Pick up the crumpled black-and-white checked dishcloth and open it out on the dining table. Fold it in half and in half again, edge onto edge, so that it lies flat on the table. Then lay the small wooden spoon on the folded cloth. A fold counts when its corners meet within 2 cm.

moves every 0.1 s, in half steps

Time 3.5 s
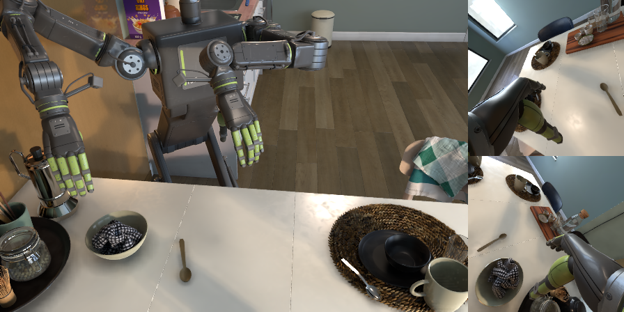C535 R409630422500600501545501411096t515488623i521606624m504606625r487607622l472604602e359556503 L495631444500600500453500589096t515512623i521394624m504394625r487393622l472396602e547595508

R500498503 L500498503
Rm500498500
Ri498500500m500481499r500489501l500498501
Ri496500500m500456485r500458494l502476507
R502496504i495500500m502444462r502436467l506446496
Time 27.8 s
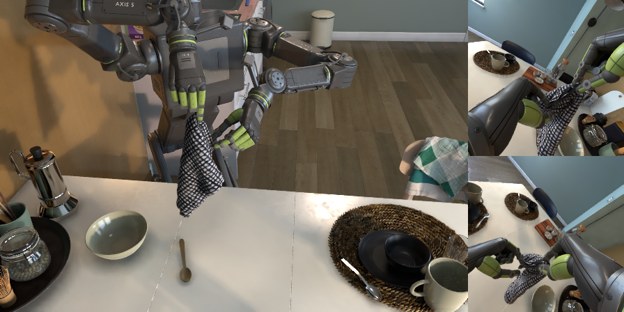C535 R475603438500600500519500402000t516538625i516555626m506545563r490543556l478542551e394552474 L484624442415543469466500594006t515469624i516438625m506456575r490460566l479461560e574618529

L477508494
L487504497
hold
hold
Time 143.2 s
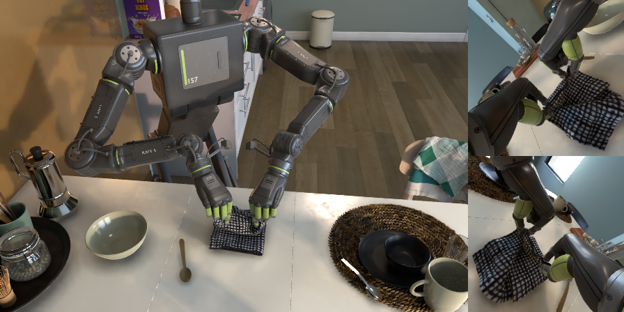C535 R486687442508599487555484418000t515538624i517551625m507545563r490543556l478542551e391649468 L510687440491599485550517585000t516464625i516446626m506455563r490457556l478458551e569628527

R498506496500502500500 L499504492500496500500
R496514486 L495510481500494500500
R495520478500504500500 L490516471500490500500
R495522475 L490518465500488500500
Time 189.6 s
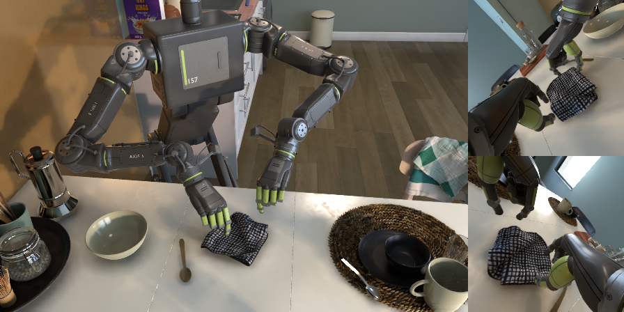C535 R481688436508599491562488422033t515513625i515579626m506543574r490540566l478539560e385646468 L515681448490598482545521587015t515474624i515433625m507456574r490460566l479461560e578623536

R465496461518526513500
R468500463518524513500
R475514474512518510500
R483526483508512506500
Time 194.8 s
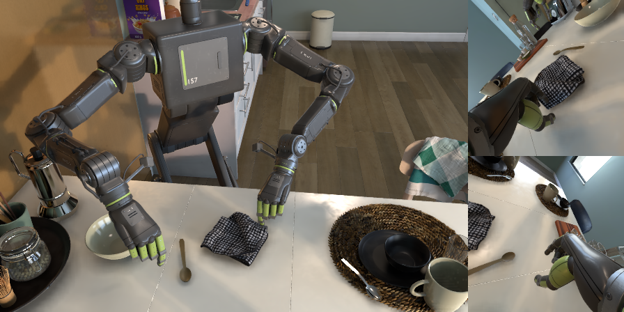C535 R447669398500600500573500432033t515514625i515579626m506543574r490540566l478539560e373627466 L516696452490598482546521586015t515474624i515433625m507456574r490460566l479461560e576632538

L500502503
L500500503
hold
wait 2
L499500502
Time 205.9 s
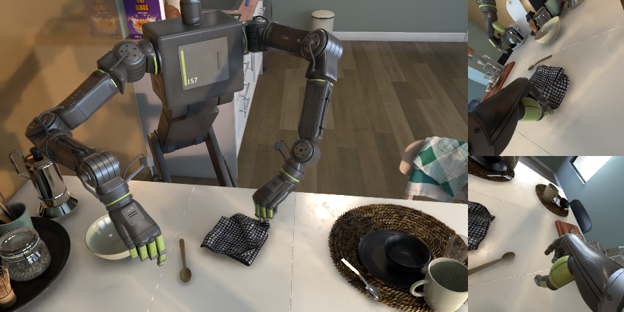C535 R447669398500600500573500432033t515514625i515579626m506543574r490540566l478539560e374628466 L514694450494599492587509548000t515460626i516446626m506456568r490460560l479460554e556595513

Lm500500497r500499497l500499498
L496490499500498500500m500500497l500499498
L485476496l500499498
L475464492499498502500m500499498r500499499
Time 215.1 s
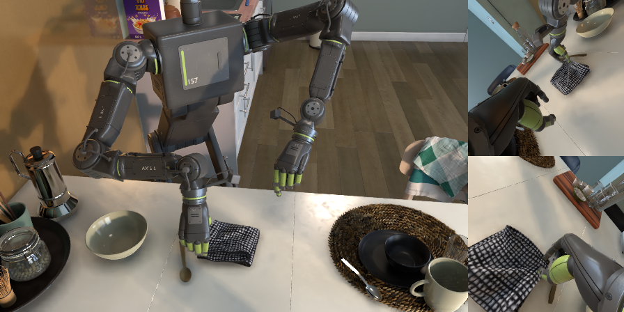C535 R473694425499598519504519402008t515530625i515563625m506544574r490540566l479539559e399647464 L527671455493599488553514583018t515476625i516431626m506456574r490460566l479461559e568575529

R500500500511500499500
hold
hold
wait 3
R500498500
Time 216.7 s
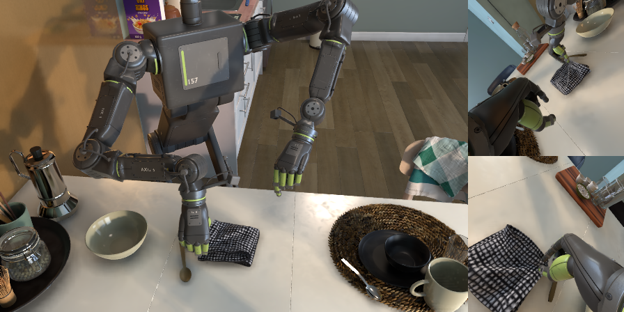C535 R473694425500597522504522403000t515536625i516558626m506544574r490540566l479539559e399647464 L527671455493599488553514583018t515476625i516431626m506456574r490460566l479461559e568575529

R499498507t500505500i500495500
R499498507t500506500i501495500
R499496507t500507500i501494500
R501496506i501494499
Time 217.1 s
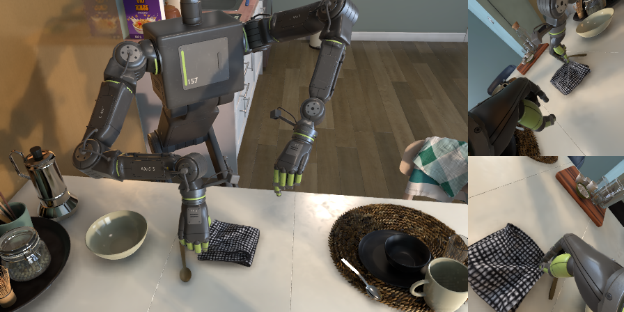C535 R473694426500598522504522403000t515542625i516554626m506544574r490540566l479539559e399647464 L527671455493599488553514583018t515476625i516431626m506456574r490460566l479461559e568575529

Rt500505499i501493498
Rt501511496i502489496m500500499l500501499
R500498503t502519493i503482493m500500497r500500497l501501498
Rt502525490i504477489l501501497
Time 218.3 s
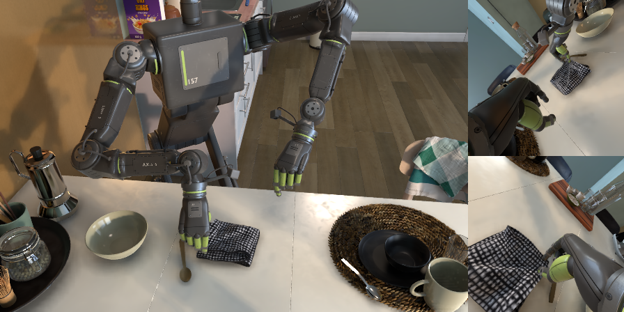C535 R473693426500600506504506400013t515528625i515568626m506544574r490540563l479539558e397649465 L527671455493599488553514583018t515476625i516431626m506456574r490460566l479461559e568575529

R501498496t500490499m500500501r500500502l500500501
R501498496
R501498496r500500501
R499498494
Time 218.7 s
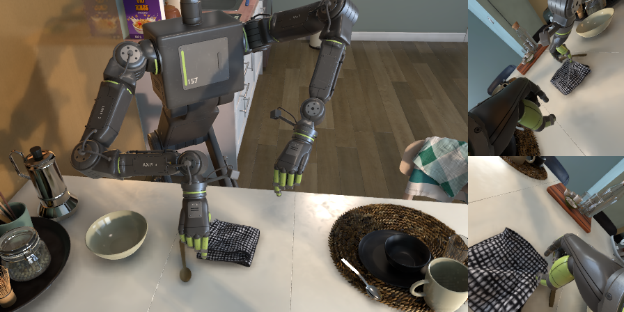C535 R473693425500600503504503400026t515519624i515575626m506544575r490540565l479539559e397649465 L527671455493599488553514583018t515476625i516431626m506456574r490460566l479461559e568575529

R499498494
R499498494
R501498496
R501496496
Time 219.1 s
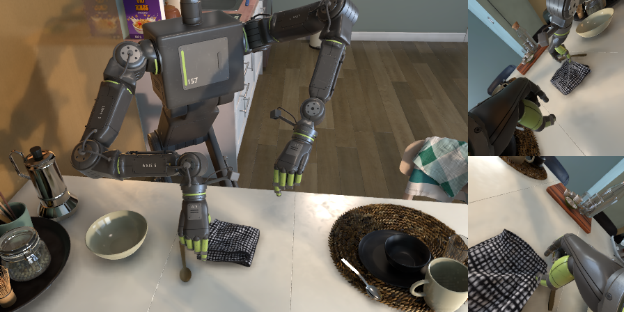C535 R473694423500600504504503400026t515518624i515575626m506544575r490540565l479539559e397649465 L527671455493599488553514583018t515476625i516431626m506456574r490460566l479461559e568575529

R501498496502500501500
R499500494507500501500
R499504494514500502500
R499506494523500501500
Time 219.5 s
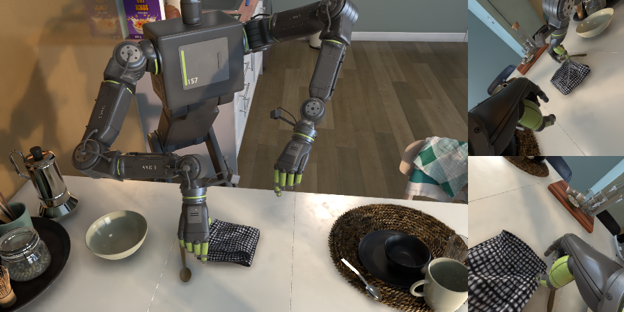C535 R473694422500600509504509400026t515518624i515575626m506544575r490540565l479539559e398648464 L527671455493599488553514583018t515476625i516431626m506456574r490460566l479461559e568575529

R501506496530500502500
R500506497531500500500e522486487
R500504500526500501500
R500502500516500500500
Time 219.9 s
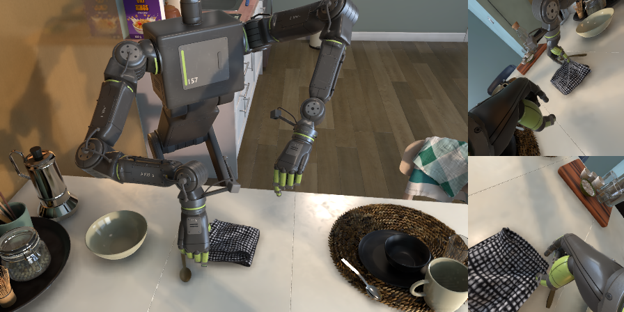C535 R473696421499595530503530405026t515518624i515575626m506544575r490540565l479539559e402646462 L527671455493599488553514583018t515476625i516431626m506456574r490460566l479461559e568575529

hold
hold
hold
R499498504502500501500t500505500i500494500
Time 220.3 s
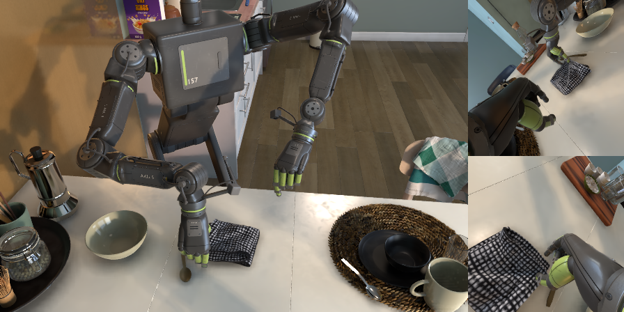C535 R473696421499595533503533406026t515518624i515575626m506544575r490540565l479539559e403646462 L527671455493599488553514583018t515476625i516431626m506456574r490460566l479461559e568575529

R499500507503500500500
R501498508t500505500i500494500
R501496508t500504500i500494500
R501494508499500502500t500504500i500494500
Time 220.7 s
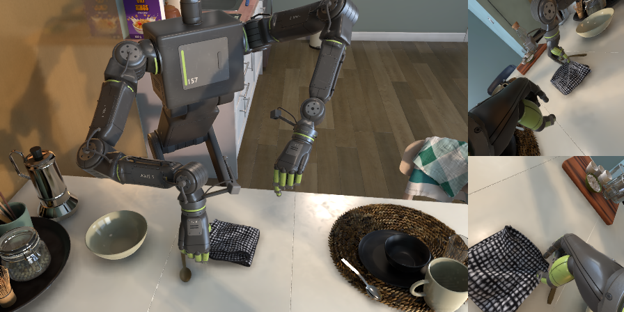C535 R473696423499594534503534406017t515524624i515568626m506544575r490540565l479539559e402646462 L527671455493599488553514583018t515476625i516431626m506456574r490460566l479461559e568575529

R498494509496500502500i500494500
R499494510492500501500t500504500i500494500
R499494510487500500500t500504500i500494500
R499492510488500498500t500504500i501493500
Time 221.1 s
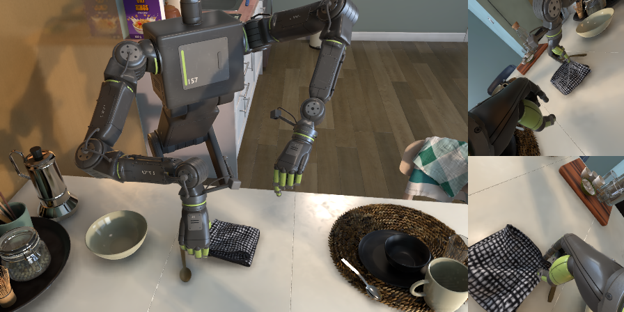C535 R473695424499596527504527404009t515528624i515561626m506544575r490540565l479539559e401646463 L527671455493599488553514583018t515476625i516431626m506456574r490460566l479461559e568575529

R499492510490500499500t500504500i501493500
R499494510493500499500t500504500i501493500
R499496510494500501500t500505500i501493499
R499496507494500501500t500505500i501493498
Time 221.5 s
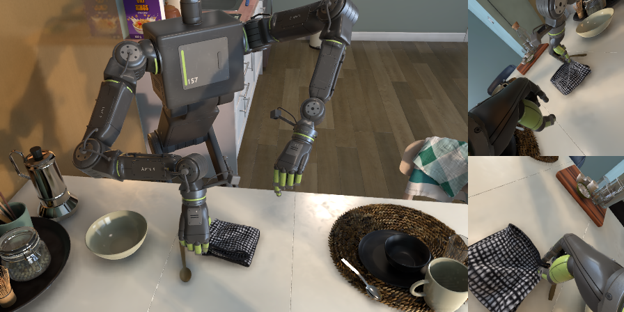C535 R473694426499597522503522403002t515532625i516554626m506544575r490540565l479539559e399647463 L527671455493599488553514583018t515476625i516431626m506456574r490460566l479461559e568575529

R501496506496500499500t500506500i501493498
R501496506t500507499
Rt500507498
Rt501518494i503482493m500500497r500501498l500501498
Rt503528489i505472487r500500497l501500497
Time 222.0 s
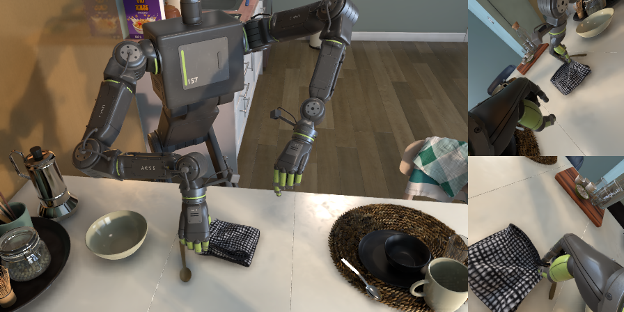C535 R473694426500598521504521402000t515533625i516553626m506544574r490540565l478539559e399647464 L527671455493599488553514583018t515476625i516431626m506456574r490460566l479461559e568575529

Rt503531486i506469484m500500497l501501497
Rt503531487i506471485m500500497r500500497l501501497
R500498503497500500500m500500497r500500497 L500498500t500499500i499501500
R500496503492500501500i506471485m500500497l500500498 L498500490500496500500
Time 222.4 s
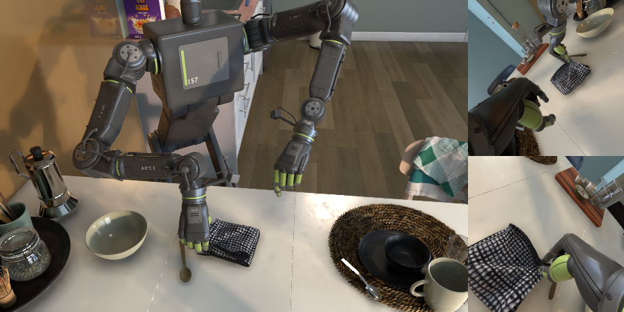C535 R473694426500598520504520402000t515534625i517551626m506544570r491540561l479540555e399647464 L527671455493599488553514583017t515476625i515431626m506456574r490460566l479461559e568575529

R499496504487500500500m500500497r500500497l500500498 L495502478502490501500
R498494506480500499500m500500497l500500498 L490506463503484500500t500499500
R498494506474500499500m500500497r500501497l500501498 L487508450503478497500
R499494507473500498500m500500497l500501498 L487508450503478497500
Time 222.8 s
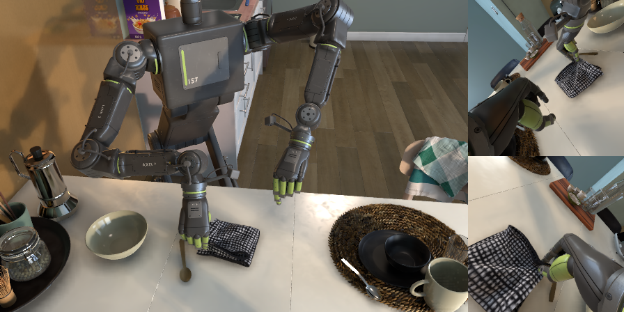C535 R473693426500600507504507400000t515535625i517551626m506544566r491540558l479540553e396648465 L526673447494599489544512589016t515475625i515432626m506456574r490460566l479461559e562576523

R501496506474500499500m500500497 L490506455501482498500
R501496506477500499500m500501498r499501499 L492506457501482498500e462510468
R501494508474500499500t503530487m500501498l500501499 L490506450503478500500e457518464
R501494508469500500500r499501499 L485510440503476500500e448524459
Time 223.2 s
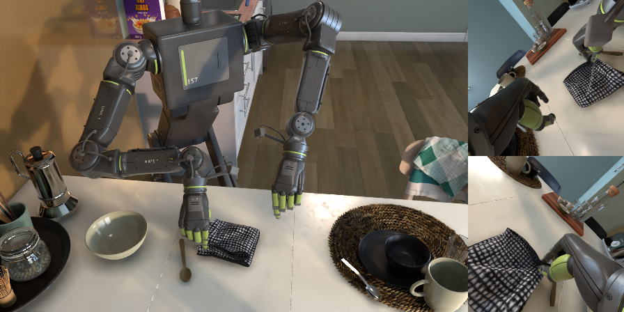C535 R473693427501599488504488401000t515535625i517552626m506545563r490541557l478541552e395650467 L524675436497600491530509595016t515475625i515432626m506456574r490460566l479461559e553578515

R499494507467500499500i506470484r500502499 L471516434504474498500e452544457
R499494507470500498500 L455522432508476496500e467572462
R501498506477500499500 L438532446514484496500e473596464
R502496504 L426538464517494498500e464600468
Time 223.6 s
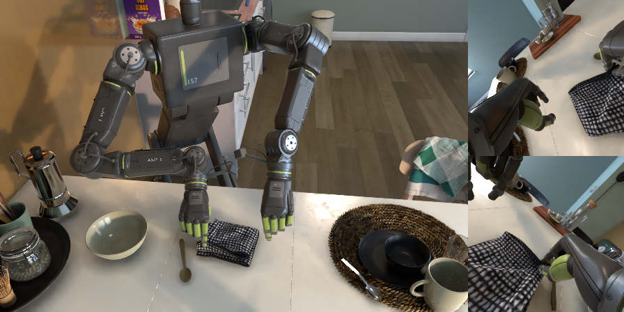C535 R473692427501594467504467406000t515536625i517552626m506545563r490543556l478542551e394653469 L514680423500600498515502599016t515475625i515432626m506456574r490460566l479461559e545592507

R502496504497500500500 L427540478514498499500e458596473
R500496503e501500498 L438540484511500499500e451586480
Re501496496 L460540492508500499500e461572488
L481536497e475556495
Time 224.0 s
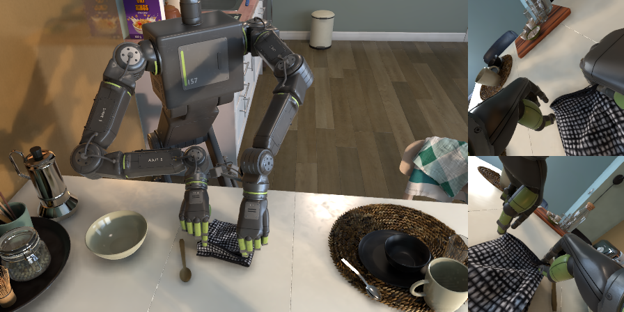C535 R473692427501594466504466406000t515536625i517552626m506545563r490543556l478542551e394653469 L501690419501600508515492598016t515475625i515432626m506456574r490460566l479461559e536610503

R502498501 L494532501e487544500
L499526502e490532499
L499516504e494520501
hold
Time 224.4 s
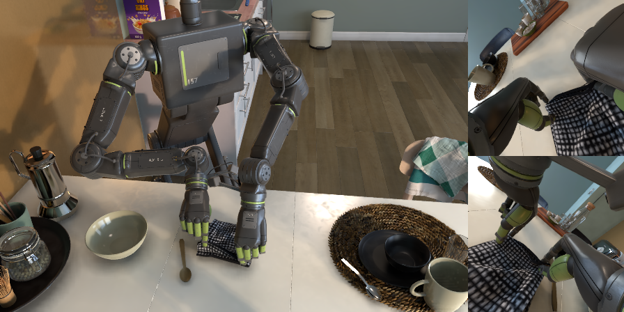C535 R473692427501594466504466406000t515536625i517552626m506545563r490543556l478542551e394652469 L500696419501600509515491599016t515475625i515432626m506456574r490460566l479461559e534616503

L500498503500500500500
hold
hold
L500496503t500494500i501506500
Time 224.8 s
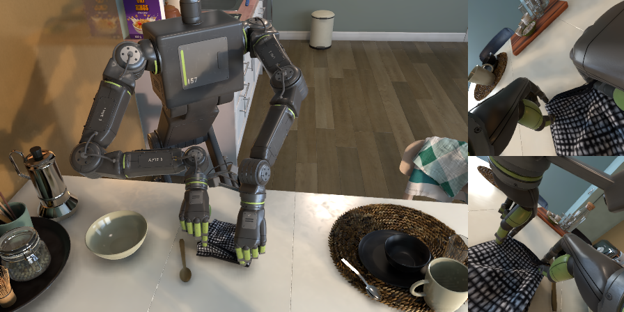C535 R473692427501594466504466406000t515536625i517552626m506545563r490543556l478542551e394652469 L500696419501600509515491598016t515475625i515432626m506456574r490460566l479461559e534617503

hold
Lt500494500i501506500
Lt500494500i500506500
Lt500495500i500506500
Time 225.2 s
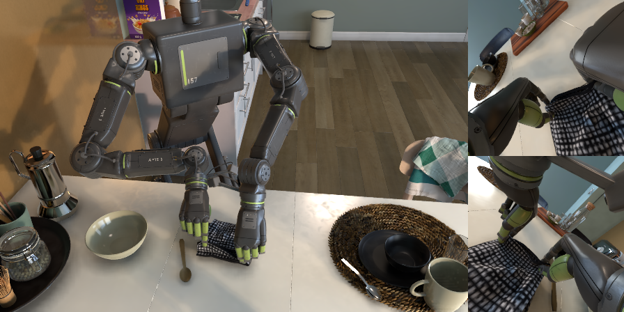C535 R473692427501594466504466406000t515536625i517552626m506545563r490543556l478542551e394652469 L500696419501600509515491598006t515468625i516438626m506456574r490460566l479461559e534617503

Lt500494500i501507500
Lt500493499i501508499
Lt500492499i501509499
Lt500492499i501509498
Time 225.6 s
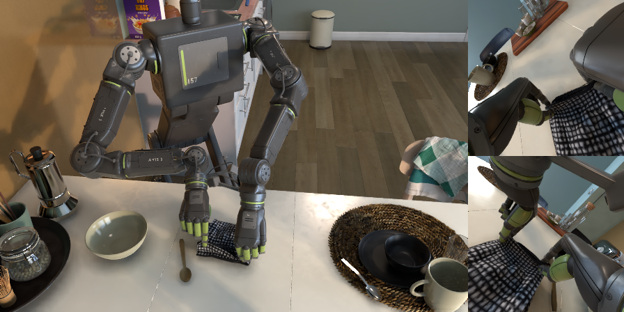C535 R473692427501594466504466406000t515536624i517552626m506545563r490543556l478542551e394652469 L500696419501600509515491598001t515465626i516443627m506456574r490460566l479461559e534617503

Lt500492498
Lt502479493i504521492m500500498r500499498l500500498
Lt503468486i506532485m500500497r500500497
Lt503464483i507536481l501500497
Lt503465483m500500497r500500497
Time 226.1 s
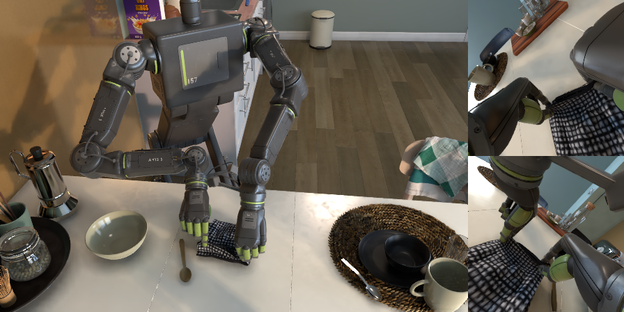C535 R473692427501594466504466406000t515536624i517552626m506545563r490543556l478542551e394652469 L500696419501600509515491599000t516464625i516444627m506456571r490460564l479461557e534617503

Lm500500497r500500497l501499497
Li507535482m500500497
Lm500500497r500500497l500500498
Lm500500497l500500498
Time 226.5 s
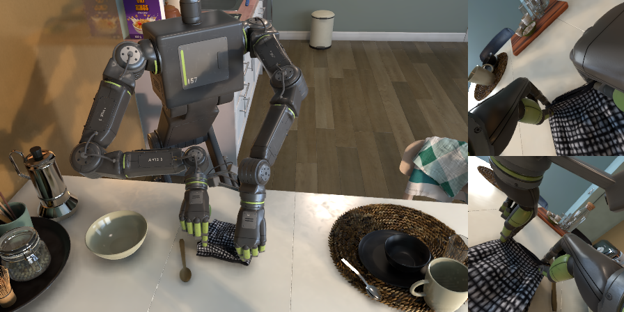C535 R473692427501594466504466406000t515536624i517552626m506545563r490543556l478542551e394652469 L500696419501600509515491598000t516464625i516444627m506456567r490460560l479460554e534617503

Lm500500497r500499497l500500498
Lm500500497r500499497l500499498
Lm500500497
R500496503 L502496504m500499498r500499498l500499499
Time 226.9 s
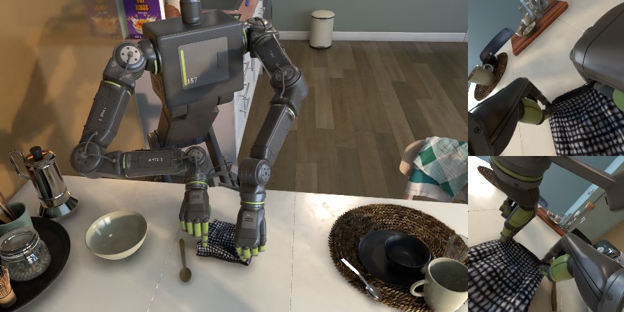C535 R473692427501594466504466406000t515536624i517552626m506545563r490543556l478542551e394652469 L500696419501600509515491599000t516464625i516444627m506456564r490459557l479459552e534617503

R501486506 L502484510497500500500l500499499e517494504
R502474510 L503470515492500501500r500499499e536486507
R501464514 L503460521490500502500r499499499e548480514
R503460518 L504456527490500502500e548482514
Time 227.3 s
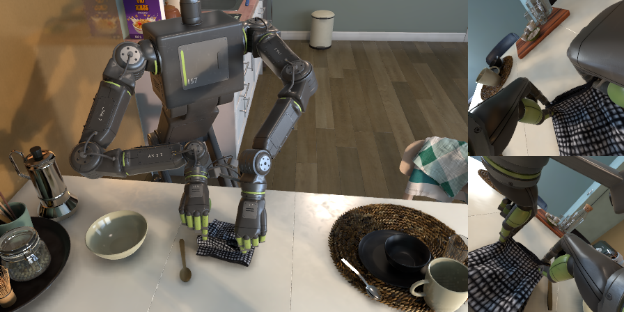C535 R473687429501594466504466406000t515536624i517552626m506545563r490543556l478542551e394651468 L501690422500600503515497599000t516463625i516444627m506455563r490458556l478459551e541613505

R502458523 L504454529492500501500r500499499e546474517
R504460527 L504456532e538470516
R506462534 L505462535
R508466538 L506466536
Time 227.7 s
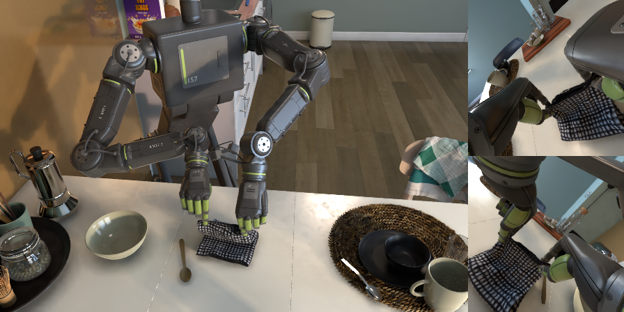C535 R474678435502594466504466406000t515536625i517552626m506545563r490543556l478542551e396650467 L501681428500600500515500599000t516463625i516444627m506455563r490457556l478459551e550607508

R508470540 L505470541
R507472542 L505472544
R506478546 L507478545
R507484548 L507484545
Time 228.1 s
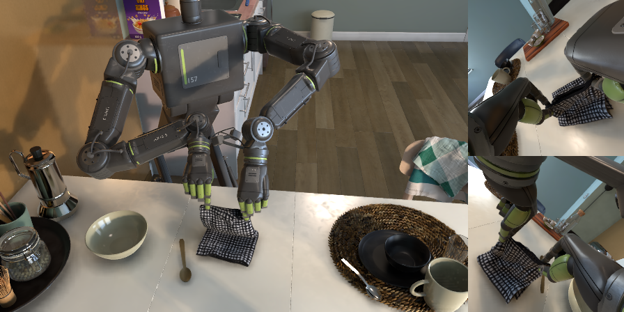C535 R475673443501594466504466406000t515536625i517552626m506545563r490543556l478542551e399651467 L503676437500600500515500599000t516463625i516444627m506455563r490457556l478459551e557602512

R505492544 L506490539
R511496540498498499500e525542523 L506496534
R509500536498500499500e528590573 L504498529
R500504534502502501500e524586580 L504498529
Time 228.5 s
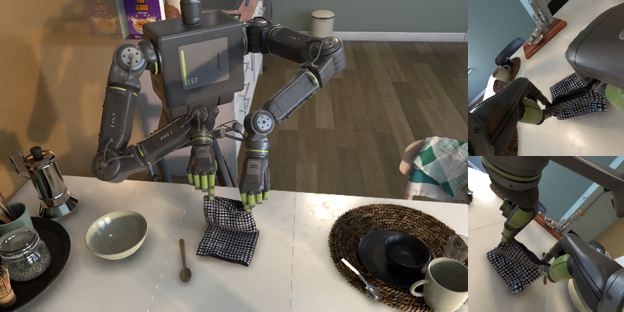C535 R477673452502594466504466406000t515536625i517552626m506545563r490543556l478542551e405662474 L504675444500600500515500599000t516463625i516444627m506455563r490457556l478459551e561601515

R496504530e515550557 L503498528
R500502518e510524529 L502502520
R501502508e504508511
R500500503
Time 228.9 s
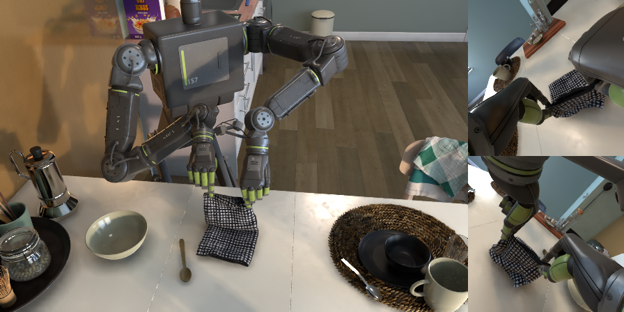C535 R477674455502594466504466406000t515536625i517552626m506545563r490543556l478542551e407669482 L504676447500600500515500599000t516463625i516444627m506455563r490457556l478459551e563601517

hold
hold
hold
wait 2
R500492503504496501500 L500496503503502500500
